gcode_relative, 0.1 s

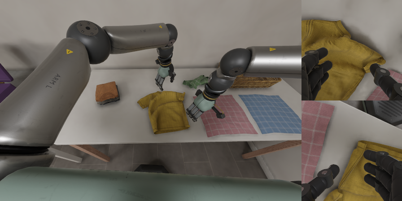R 427 -229 130, 1 1 -100, -51 86 0, 40, tips 0 -30 145, 23 28 146, 0 28 146, -23 28 146. L 643 -77 144, 9 -15 -98, 49 -85 17, 63, tips 0 40 148, 23 -48 151, 0 -41 150, -23 -48 150. Base. Camera 130 1 613, 61 3 -79, 4 -100 0

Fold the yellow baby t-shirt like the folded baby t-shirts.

T1 G91 G1 X0.0 Y0.0 Z0.0 A0.0 B0.0 C0.0 S40.1
T2 G91 G1 X0.0 Y0.0 Z0.0 A0.0 B0.0 C0.0 S126.1
T2 M100 (thumb) 0.0 3.9 -1.2
T2 M100 (index) 0.0 -3.7 -2.2
T2 M100 (middle) 0.0 -4.6 -1.2
T2 M100 (ring) 0.0 -3.8 -2.6
